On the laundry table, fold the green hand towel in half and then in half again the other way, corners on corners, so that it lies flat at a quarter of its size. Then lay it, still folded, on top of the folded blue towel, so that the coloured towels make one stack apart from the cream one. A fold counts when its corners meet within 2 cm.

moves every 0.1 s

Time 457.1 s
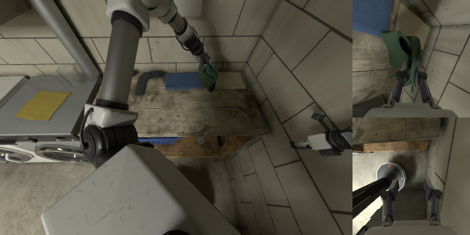C558 R628630293481597518598518504060e601518245 L550611416560576526572435524013e477520353

hold
hold
hold
hold
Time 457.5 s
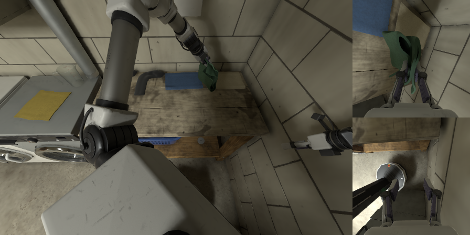C558 R628630293481597518598518504060e601518245 L550611416560576526572435524013e477520353

hold
hold
hold
L503499509501502500500
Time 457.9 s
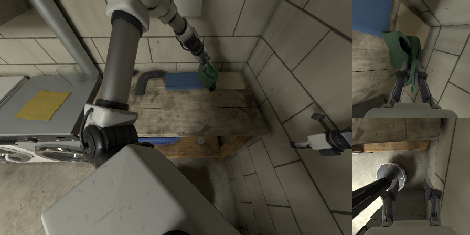C558 R628630293481597518598518504060e601518245 L550611416560576526572435524013e477520353

L506500522501504500500
L510502536502507500500
L512503543502509500500
L511505546503510500500
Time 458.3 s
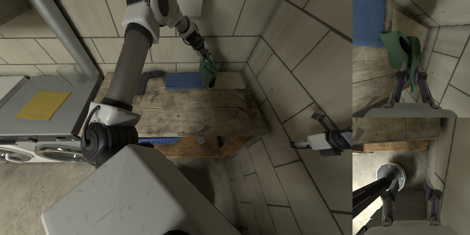C558 R628630293481597518598518504060e601518245 L554612430562576520575435516013e483530358

L508507545503509499500
L504509538503507499500
L500511532503504499500
L497513526
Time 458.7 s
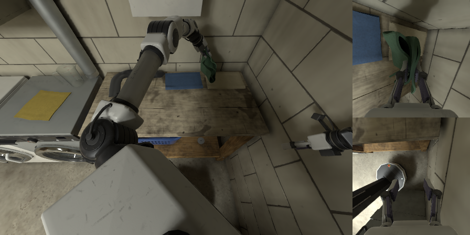C558 R627630293481597518598518504060e601518245 L555616445563576516576435508013e490553364

L489519518502501498500
L481525509
L472527501501500497500
L467524493
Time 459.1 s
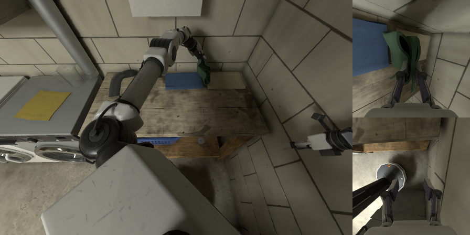C558 R627630293481597518598518504060e601518245 L548626450565574517574433507013e488568367

L463520488501500498500
L462517485
L462517486500500499500
L463517487
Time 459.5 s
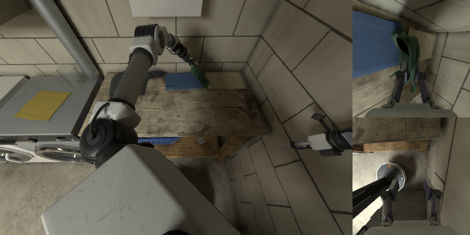C558 R628630293481596518598518504060e601518245 L534634446567572518572431507013e478558369

L464518488
L465520487500501499500
L467522487
L468525487500500499500
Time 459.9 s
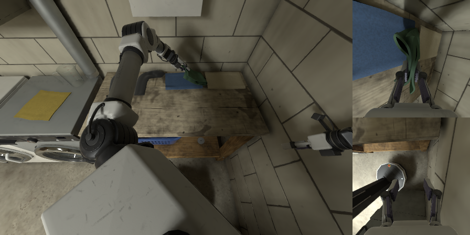C558 R628630293481596518598518504060e601518245 L522641442568571517571430507013e467556370

L470526489500500499500
L471527490
L475525492
L480521494
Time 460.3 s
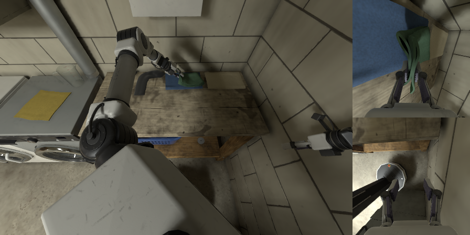C558 R628630293481596518598518504060e601518245 L510653439569571517571430507013e461561371

L488512496
hold
hold
hold
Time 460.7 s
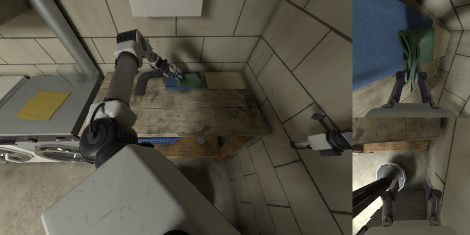C558 R628630293481597518598518504060e601518245 L508655438568571517571430507013e459563371

hold
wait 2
L500497498
hold
hold
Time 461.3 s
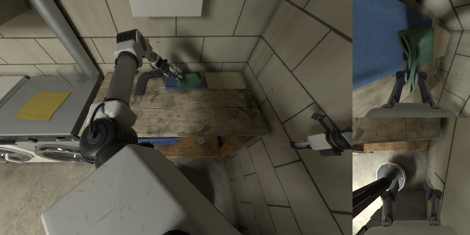C558 R628630293481597518598518504060e601518245 L508655438568571517571430507013e459563371

hold
hold
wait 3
L494500500
L488501503
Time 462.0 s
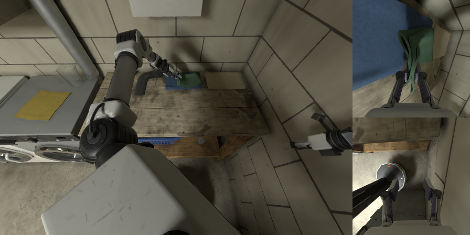C558 R628630293481596518598518504060e601518245 L507655439568571517571430507013e459563371

L483503505500500499500
L483505506
L484508505
L488510506501500500500
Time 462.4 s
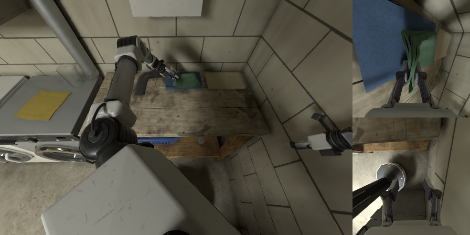C558 R628630293481597518598518504060e601518245 L502657441569570517570429507013e457568371

L491512506
L494514506
L496514506
L497513506501500500500
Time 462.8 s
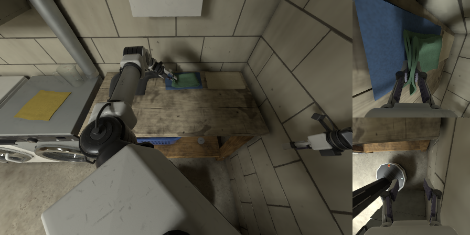C558 R628630293481597518598518504060e601518245 L499664445569570517570429507013e459577371

L498508503
hold
L500499498500500500500
hold
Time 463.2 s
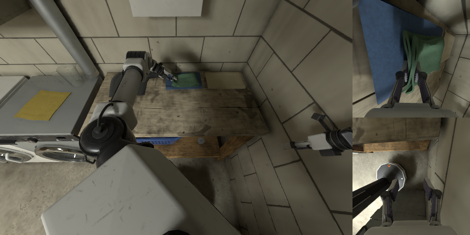C558 R628630293481597518598518504060e601518245 L498665446570570517570429506013e460582371

hold
hold
hold
L501496498500500500510
L503494498500500500509
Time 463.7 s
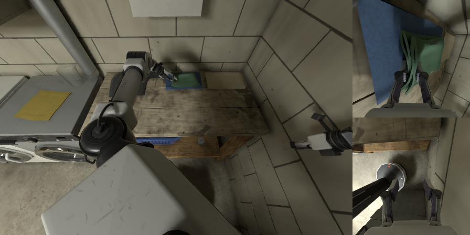C558 R628630293481597518598518504060e601518245 L499665446570570517570429506023e461582371

L504493498
L503493498500500500514
L497493498
L491493497501500500520
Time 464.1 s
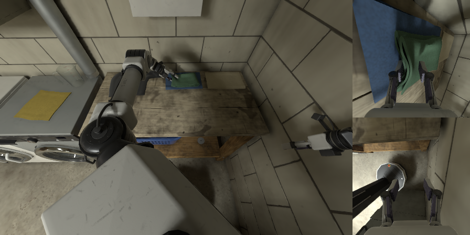C558 R628630293481596518598518504060e601518245 L499663446570570517570429507040e460580371

L484495496
L479496496
L475496496
L475494496
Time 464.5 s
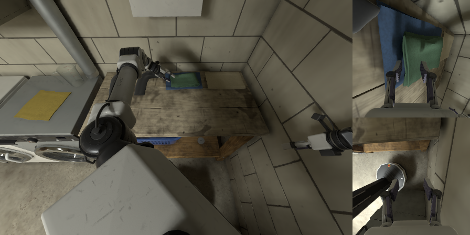C558 R628630293481597518598518504060e601518245 L491662445570570517570429506044e455578371

L479488494
L485480493
L492470490
L497464486
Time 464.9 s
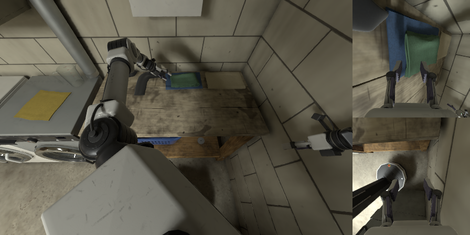C558 R628630293481596518598518504060e602518245 L485654443570570517570429506044e448570370

L501464482
L504470482
L503481487
L502491493
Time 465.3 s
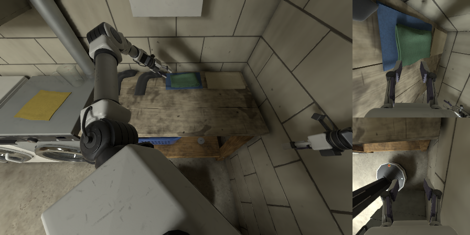C557 R628630293481596518598518504060e602518245 L487645438570570518570429506044e438558368

hold
hold
hold
L505502497500500505466
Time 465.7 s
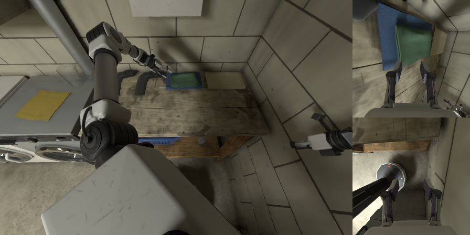C558 R628630293481597518598518504060e601518245 L487645438569570517570429506044e437557367

L511507496500499510500
L517511496499499516500
L518512496499499519500
L517511496500499520500
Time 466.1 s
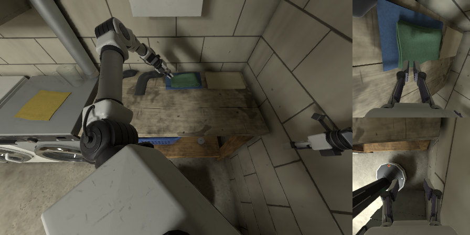C558 R628630293481597518598518504060e601518245 L493650437553583517583445507010e446554368

L515511496500499520500
L513513496500499520500
L512515497500499520500
L510519497500499517500
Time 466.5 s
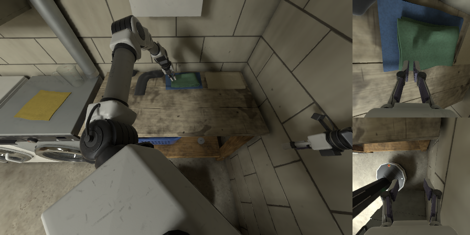C558 R628630293481597518598518504060e601518245 L498656436530594517594468508010e460553369

L508520498500499512500
L504516498
L501510498
L499505498501500501500
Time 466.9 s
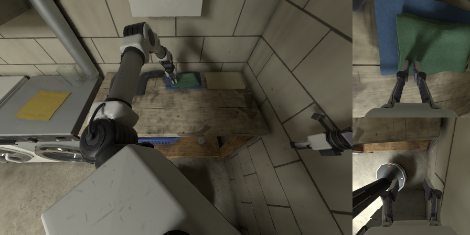C558 R628630293481597518598518504060e601518245 L499662436523596517597476509010e468557370

L499503498
hold
L501497498
L502485498
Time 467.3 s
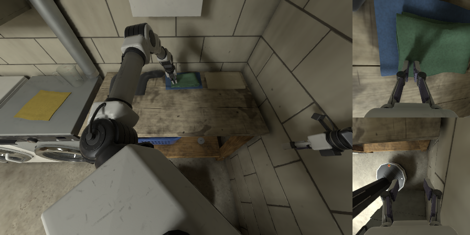C558 R628630293481597518598518504060e601518245 L499662436522596518597476509010e469558370

L505474499
L519468501501500499500
L536472503502499499500
L550480505503498499500
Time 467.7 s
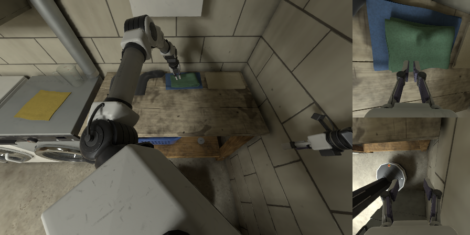C557 R628629293482597518598518504060e602518245 L509652438523595519596475509010e472552368

L556488507503497499500
L558492507504497499500
L557495506505497499500
L554501505504498498500
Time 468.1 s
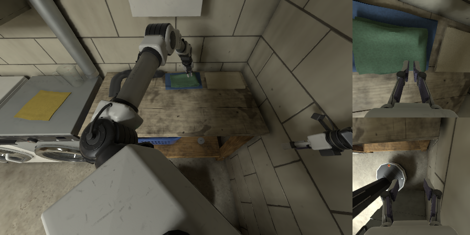C558 R628630293481597518598518504060e601518245 L530650440522594525596474512010e488555365

L548510505503499498500
L533521503
L516527500
L504524499
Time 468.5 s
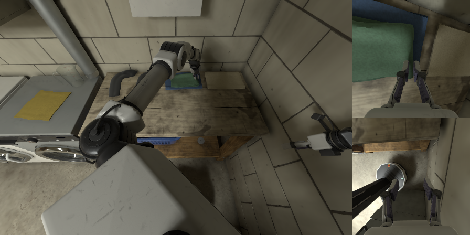C558 R627630293481597518598518504060e600518245 L542658442523594526596473512010e498570363

L499517498
L498510498
L498507497
L499503498
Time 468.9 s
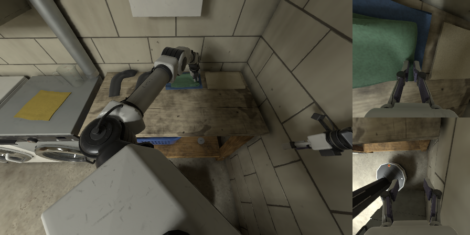C557 R628630293481597518598518504060e601518245 L542662442524594526595473512010e499575364

hold
L499501498
hold
hold
hold
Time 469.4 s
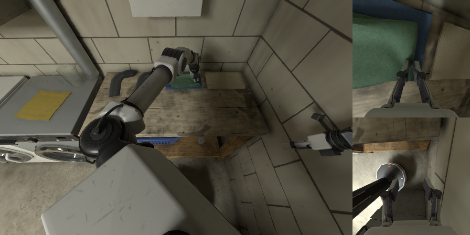C557 R628630293481596518598518504060e601518245 L542662442524593526595473512010e499575364

L499490498
L499480497
L498470492
L497466485
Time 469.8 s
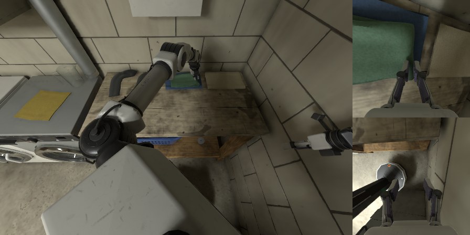C558 R628630293481597518598518504060e601518245 L541657441524593527595473512010e498568363

L495466478
L494471474
L495478475
L496484480
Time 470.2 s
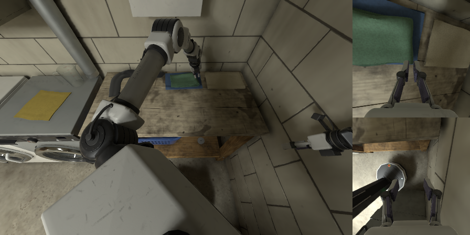C557 R628630293481596518598518504060e601518245 L540646433524593527595472512010e494550362

L498491488
hold
hold
hold
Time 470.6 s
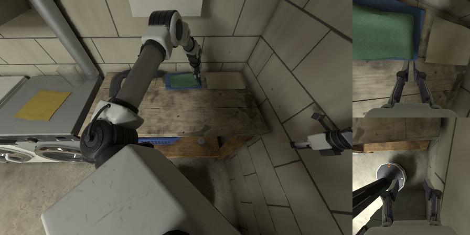C558 R628630293481597518598518504060e601518245 L539644431524593527595472512010e493546361

L490501495499500502534
L479504491498501503500
L467507487495502506500
L460509485493503508500
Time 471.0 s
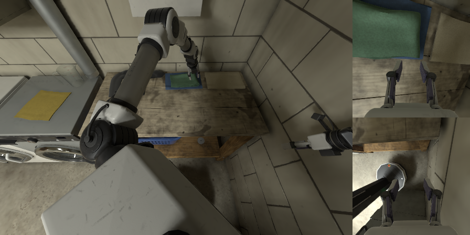C558 R627630293481596518598518504060e601518245 L533646428521595524596476511044e490544362

L455511484490504511500
L453513484489505512500
L453515486490505513500
L455518489491504511500
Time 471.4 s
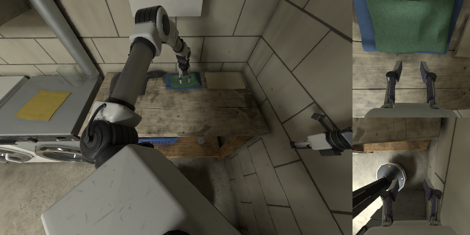C558 R628630293481596518598518504060e601518245 L516651423508599510599491507044e482545364

L462526492493503509500
L472532495
L484532497498501503500
L493526498
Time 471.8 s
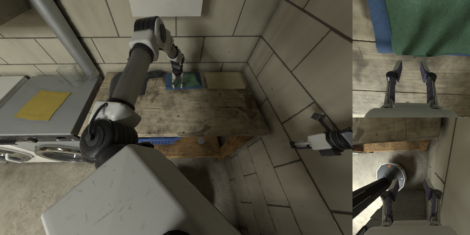C558 R628630293481597518598518504060e601518245 L504662422500600504600499505044e480553367

L499515498500500501500
hold
hold
hold
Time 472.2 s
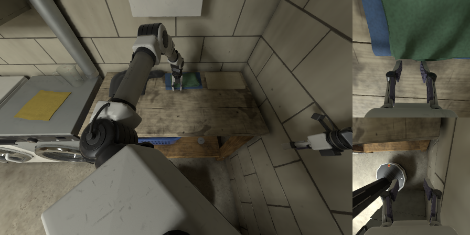C558 R628630293481596518598518504060e601518245 L504667421499600503600500505044e481556368

hold
L499499502500502500500
L499500505500503500500
L500500506501504500500
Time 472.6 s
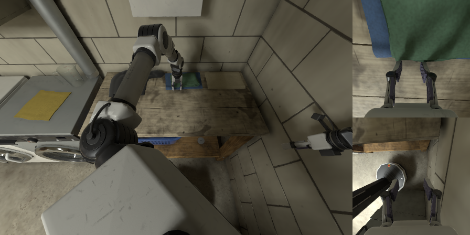C558 R628630293481597518598518504060e601518245 L504667423500600503600500503044e481557368

L500499505501504500500
L500498505501504500500
L499498504500503500500
L500499503500503500500
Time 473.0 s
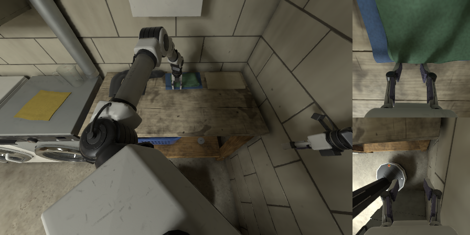C558 R628630293481597518598518504060e601518245 L504667425500600504600500498044e482559368

L500499502
L500498501
hold
hold
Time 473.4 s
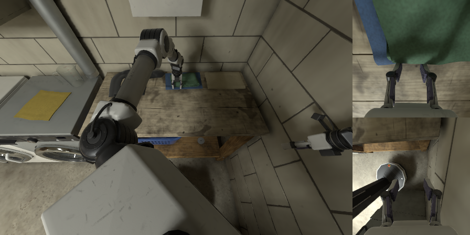C558 R628630293481597518598518504060e601518245 L504667426500600504600500496044e482560368

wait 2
L500499497
L500500495500501499500
L500499492
L500497490
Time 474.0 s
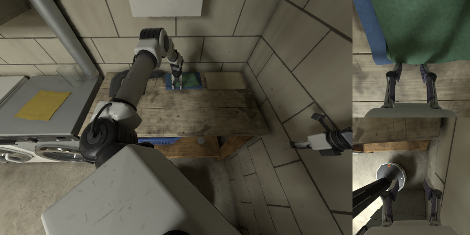C558 R628630293481597518598518504060e601518245 L504667425501600504600499495044e481560368

L500493488
L500488487
L499479489
L499472492
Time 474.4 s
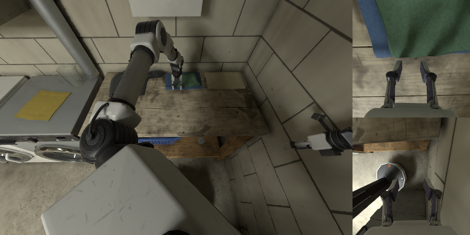C558 R628630293481597518598518504060e601518245 L504663421501600504600499495044e479553367

L499472496
L500478498
L500487498
hold
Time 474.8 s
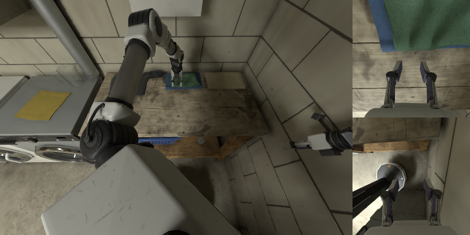C557 R628630293481596518598518504060e601518245 L504655421501600504600499495044e477547366

hold
hold
L500490495501499500516
L500480490
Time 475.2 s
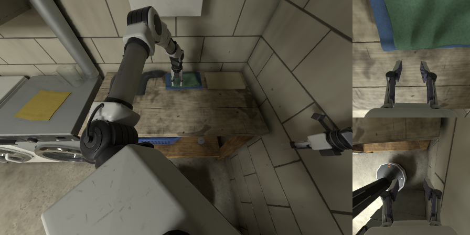C558 R628630293481597518598518504060e601518245 L504653420501600504600499496050e476546366

L500468483502499500500
L499462476502498501500
L499461468503498501500
L498463461503497501500
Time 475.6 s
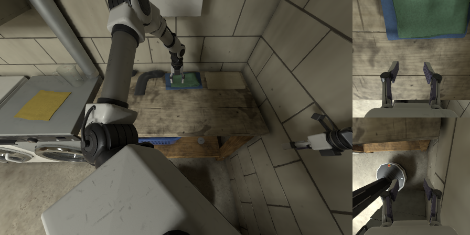C558 R628630293481596518598518504060e601518245 L504640411500600508600500498060e469533362

L498468457503497500500
L498472454503497500500
L498475455503498501500
L498477458502498501500
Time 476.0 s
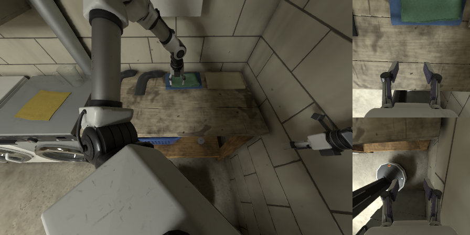C557 R628630293481596518598518504060e601518245 L504629395500599513600500501060e461520354

L498481466
L498487474500499500500
L498493485
hold
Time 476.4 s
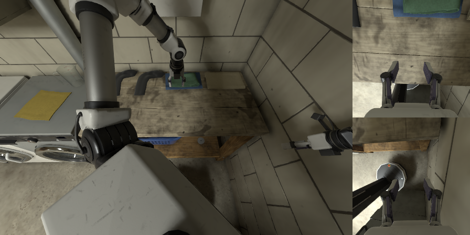C557 R628630294481596518598518504060e601518246 L503625387500599514600500502060e457514350

hold
hold
hold
hold
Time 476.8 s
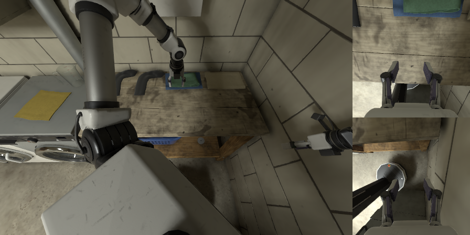C557 R628630293481597518598518504060e601518245 L503625386500599514600500502060e456514350

hold
hold
hold
hold
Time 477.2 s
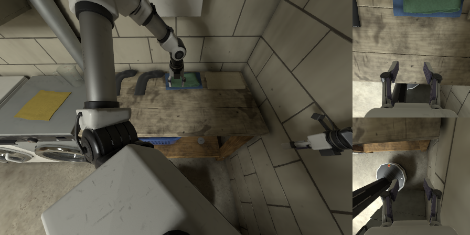C557 R628630293481597518598518504060e601518245 L503625387500599514600500502060e456514350

hold
hold
hold
hold
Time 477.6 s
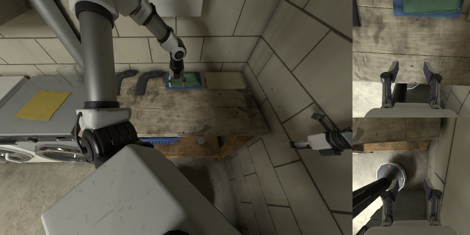C557 R628630293481597518598518504060e601518245 L503625387500599514600500502060e456514350

done
